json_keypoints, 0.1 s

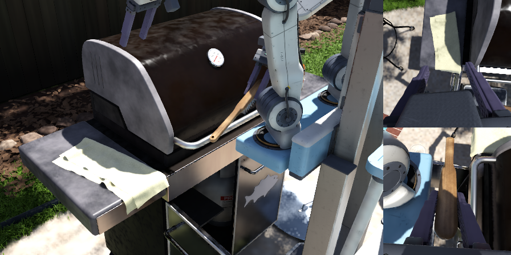R 410 139 1135, 0 56 -83, 100 0 0, 30. L 552 473 1360, 42 7 -90, 17 -99 0, 61. Camera -244 1031 1673, 62 -59 -52, -69 -72 0
{"right": {"points": [410.2, 71.0, 1233.8, 385.6, 138.8, 1134.8, 435.3, 138.7, 1134.8]}, "left": {"points": [501.7, 464.9, 1468.5, 559.1, 433.2, 1360.3, 545.8, 512.6, 1359.9]}}

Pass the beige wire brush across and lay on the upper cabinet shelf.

{"right": {"points": [410.3, 70.8, 1220.6, 390.7, 138.8, 1121.6, 430.3, 138.7, 1121.7]}, "left": {"points": [501.8, 465.0, 1455.4, 559.2, 433.2, 1347.1, 545.9, 512.7, 1346.7]}}
